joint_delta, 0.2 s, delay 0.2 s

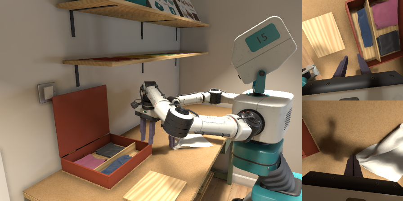R joints 91 -11 -90 59 91 -90 -92, 474 109 27, 0 0 -100, -32 -95 0, 2. L joints 119 64 -103 100 102 -97 -55, 455 357 153, 8 0 -100, 100 0 8, 38. Torso joints 256. Base. Camera -179 1092 596, 62 -75 -25, -77 -63 -1

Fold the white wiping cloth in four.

R495470497448494503495502 L500500500499500500500500 B500500500
